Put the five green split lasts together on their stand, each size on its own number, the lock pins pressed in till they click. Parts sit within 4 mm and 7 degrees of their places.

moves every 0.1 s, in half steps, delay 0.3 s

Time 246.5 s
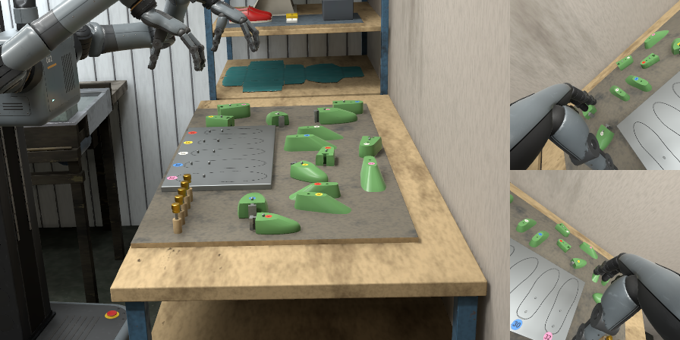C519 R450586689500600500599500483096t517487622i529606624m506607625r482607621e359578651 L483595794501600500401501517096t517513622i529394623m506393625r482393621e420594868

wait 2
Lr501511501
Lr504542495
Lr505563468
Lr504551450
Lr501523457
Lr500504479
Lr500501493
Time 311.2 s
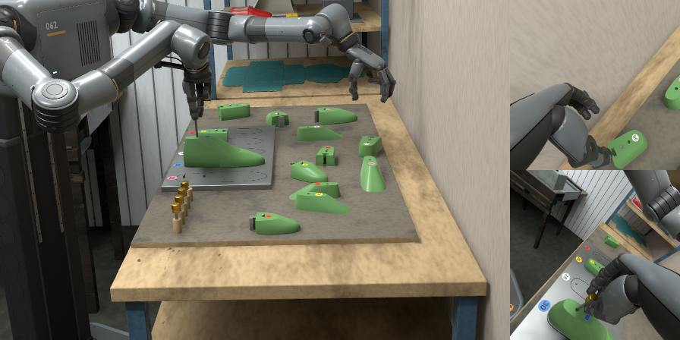C519 R458622708498600504505496600008t517534624i525560625m506557624r486543557e394595628 L572620728501600499406501534060t516491623i527415625m506415624r487460566e474580788

R500508500
R500506500
R498504500
hold
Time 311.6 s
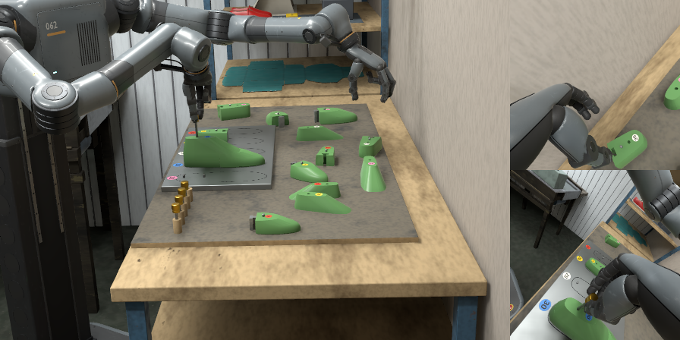C519 R458623708499600504505496600008t517534624i525560625m506557624r486543557e393595628 L572620728501600499406501534060t516491623i527415625m506415624r487460566e474580788

hold
hold
R500506500t504531487i498482493m500488494
R500514500t507543476i498474488m500482489
R500520500t507544474i498474487m500481488
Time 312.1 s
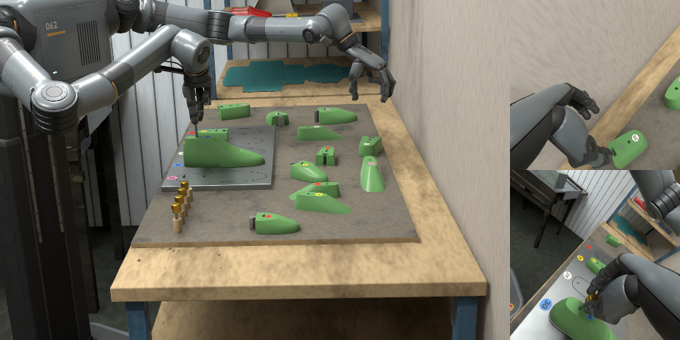C519 R458624708499600504505496600008t517534624i525560625m506557624r486543557e393596628 L572620728501600499406501534060t516491623i527415625m506415624r487460566e474580788

R500522500t508544474i498472487m500480488
R500524500t507541477i498473488m500481490
R500528500i498473487e494504499
R500530500t508543475i498472486m500480488
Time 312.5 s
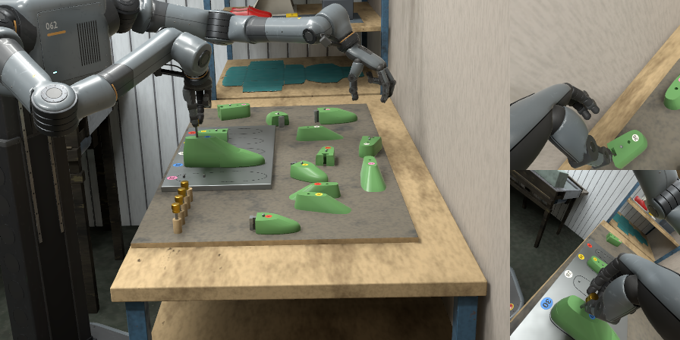C519 R458627708499600504505496600006t517536623i525560625m506557624r486543557e392597629 L572620728501600499406501534060t516491623i527415625m506415624r487460566e474580788

R500534500
R500526500
hold
hold
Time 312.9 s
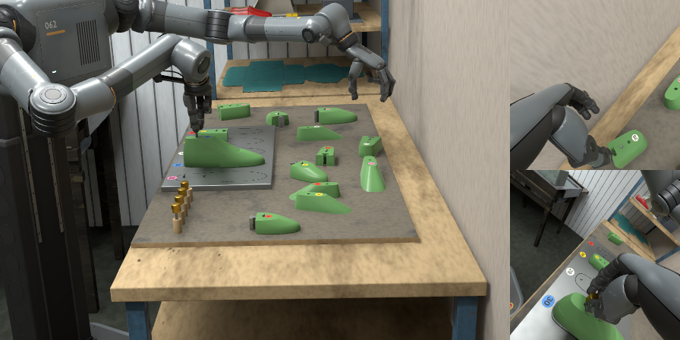C519 R458631708499600504505496600006t517536623i525560625m506557624r486543557e392597629 L572620728501600499406501534060t516491623i527415625m506415624r487460566e474580788

hold
R500516500
R500524500
R500526502
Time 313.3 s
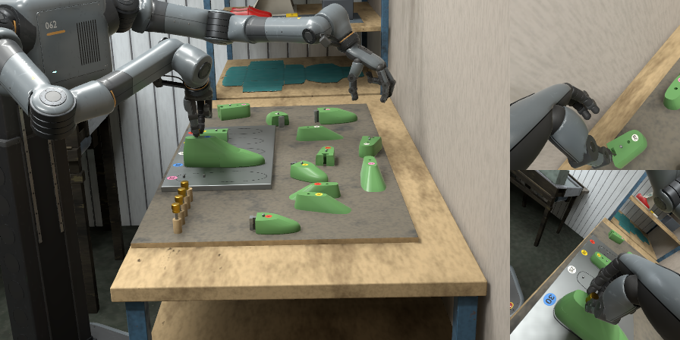C519 R458633708499600504505496600006t517536623i525560625m506557624r486543557e391598629 L572620728501600499406501534060t516491623i527415625m506415624r487460566e474580788

R498528502
R500528500t507544474i498474488
R500526500
R500518500
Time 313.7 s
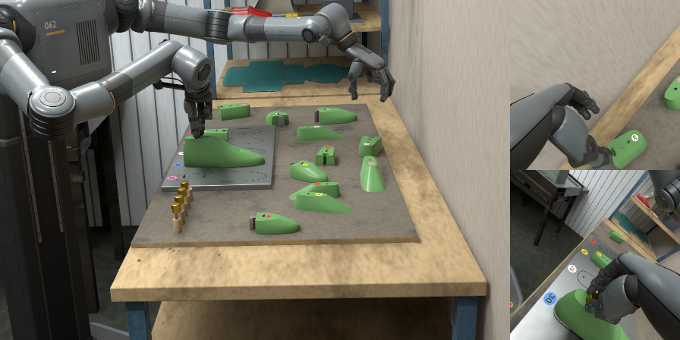C519 R458634708500600504505496600006t516535623i525560625m506557623r486543557e391599629 L571620728501600499406501534060t516491623i527415625m506415624r487460566e474580788

R500508500
R500498502
R500492502
R498492502
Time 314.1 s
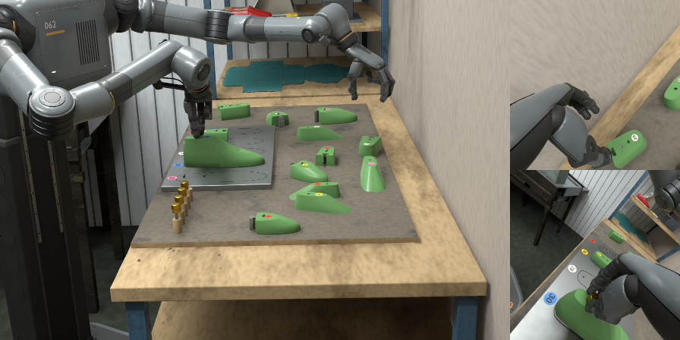C519 R458634708499600504505496600006t516536623i525560625m506557624r486543557e391599629 L572620728501600499406501534060t516491623i527415625m506415624r487460566e474580788

R498492500t507540478i498475489m500481490
Rt508544474i498473488m500479488
Ri498473487 L498500498
Rm500479487
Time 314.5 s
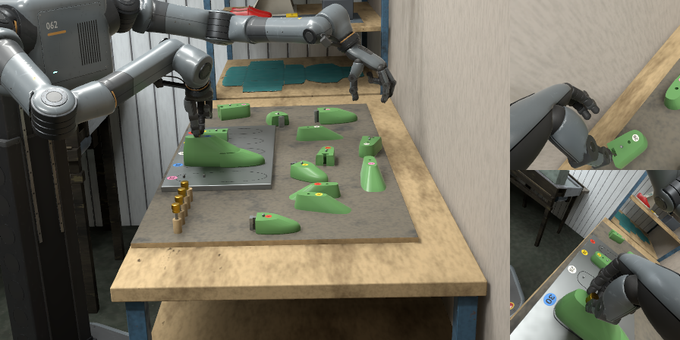C519 R458633708498600504505497600006t516536623i525560625m506557624r486543557e391598629 L572620728500600499406501534060t516491623i527415625m506415624r487460566e474580788

hold
R498500500 L497500506500498500500
R498504500t506535483i498479491m500484491 L493500517500494500500t500503500i500497500m500497500
Rt502513496i499493498m500494498 L488498541500484500500
